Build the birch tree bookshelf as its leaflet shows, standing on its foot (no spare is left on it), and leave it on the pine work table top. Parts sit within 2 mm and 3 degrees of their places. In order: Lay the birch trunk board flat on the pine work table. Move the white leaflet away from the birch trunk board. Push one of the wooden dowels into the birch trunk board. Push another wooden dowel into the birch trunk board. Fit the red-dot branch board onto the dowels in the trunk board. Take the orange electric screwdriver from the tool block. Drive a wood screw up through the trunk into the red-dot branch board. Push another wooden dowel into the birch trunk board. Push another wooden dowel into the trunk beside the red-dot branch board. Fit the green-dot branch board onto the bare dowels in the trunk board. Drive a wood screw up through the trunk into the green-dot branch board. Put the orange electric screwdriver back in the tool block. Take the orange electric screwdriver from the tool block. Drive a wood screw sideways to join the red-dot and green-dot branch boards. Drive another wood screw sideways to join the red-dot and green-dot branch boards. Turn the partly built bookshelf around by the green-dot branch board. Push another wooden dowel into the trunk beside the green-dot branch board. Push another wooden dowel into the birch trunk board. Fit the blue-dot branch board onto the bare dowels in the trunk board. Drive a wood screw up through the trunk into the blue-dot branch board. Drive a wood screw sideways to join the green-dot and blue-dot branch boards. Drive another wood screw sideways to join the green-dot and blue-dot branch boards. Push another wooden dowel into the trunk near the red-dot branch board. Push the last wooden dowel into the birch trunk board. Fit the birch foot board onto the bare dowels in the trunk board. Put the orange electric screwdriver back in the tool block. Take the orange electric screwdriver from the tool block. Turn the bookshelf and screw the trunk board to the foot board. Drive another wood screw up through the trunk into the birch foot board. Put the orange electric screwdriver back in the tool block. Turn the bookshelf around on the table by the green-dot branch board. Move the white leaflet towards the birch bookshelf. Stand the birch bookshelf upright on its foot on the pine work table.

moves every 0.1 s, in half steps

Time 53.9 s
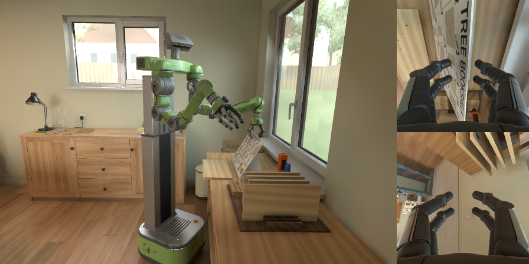C512 R544547508557564448567500574036t518474647i518526647m482526647r482474646e470559584 L610598668500600500600500498044t518530647i518470647m482470647r482530647e537553686

L498502500
hold
Lt500497500i500503500m500503500r500497500
L498500502t500494500i500506500m500505500r500494500
Lm500505500
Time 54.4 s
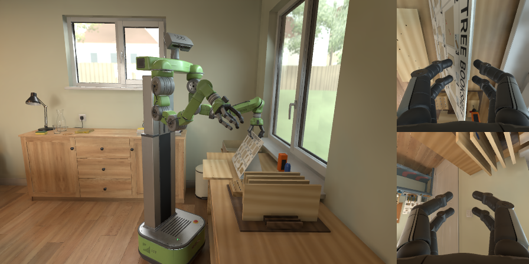C512 R544547508557564448567500574036t518474647i518526647m482526647r482474646e470559584 L610598668500600500600500498039t518527647i518472647m482472647r482528647e536553686

Lt500494500i500506500m500505500r500494500
Lt500494500i500506500m500505500r500494500
Lt500494500i500506500m500505500r500494500
Lt500494500i500506500m500505500r500494500
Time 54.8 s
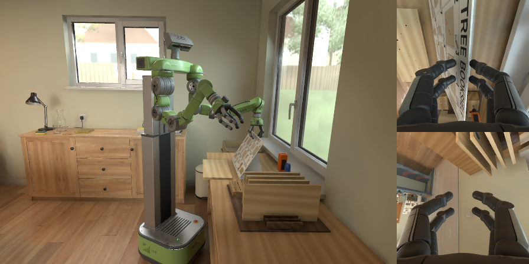C512 R544547508557564448567500574036t518474647i518526647m482526647r482474646e470559584 L610598668500600500600500498023t518519647i518480647m482478647r482520647e536553686

Lt500494500i500506500m500505500r500494500
Lt500494500i500506500m500505500r500494500
Lt500494500i500506500m500505500r500494500
Lt500494500i500506500m500505500r500494500
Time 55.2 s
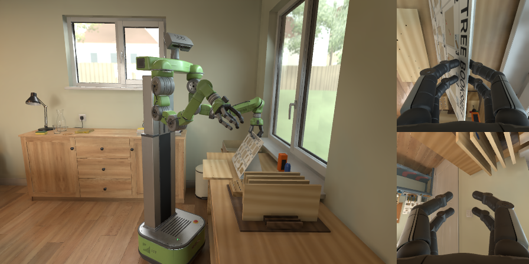C512 R544547508557564448567500574036t518474647i518526647m482526647r482474646e470559584 L610598668500600500600500498009t518511647i518487647m482484647r482513647e536553686

Lt500494500i500506500m500505500r500494500
Lt500494500i500501500m500505500r500494500
Li500501499m500505500r500494500
Lt500499499m500505500
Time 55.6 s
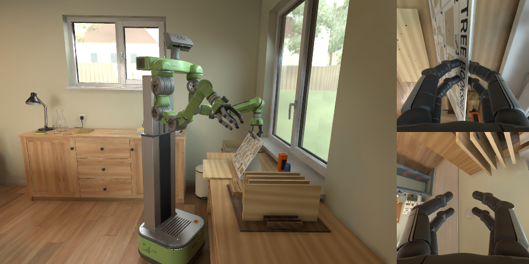C512 R544547508557564448567500574036t518474647i518526647m482526647r482474646e470559584 L610598668500600500600500498004t518507648i518488647m482488647r482507648e537553686

Lt500494497i500509497m500506497r500493497
Lt500486493i500521490m500518491r500482490
Lt500478488i500531483m500529483r500472482
Lt500476486i500533480m500531481r500469479
Lt500477487r500470480
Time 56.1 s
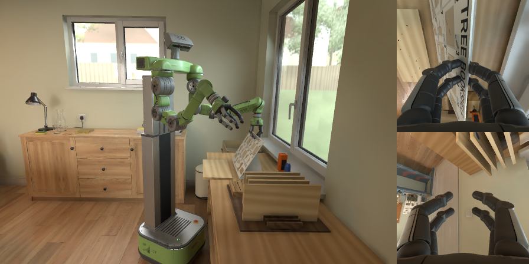C512 R544547508557564448567500574036t518474647i518526647m482526647r482474646e470559584 L610599668499600500600501498000t518506647i518490646m482490646r482506647e537553686

Li500532481m500530482
hold
hold
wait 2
L500496500
